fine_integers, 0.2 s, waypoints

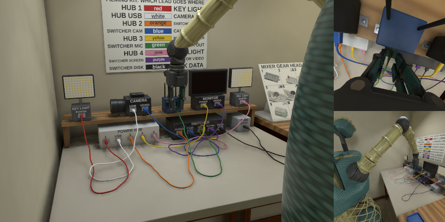R 837 -298 159, 6 -2 -100, -40 -92 0, 25. Base. Camera 21 451 431, 73 -63 -26, -65 -76 -1
83709,-29817,15924,30639,-6315,918,2467,0,0,0

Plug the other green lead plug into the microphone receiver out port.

80779,-28620,17285,30613,-6449,912,2960,-1,0,-2
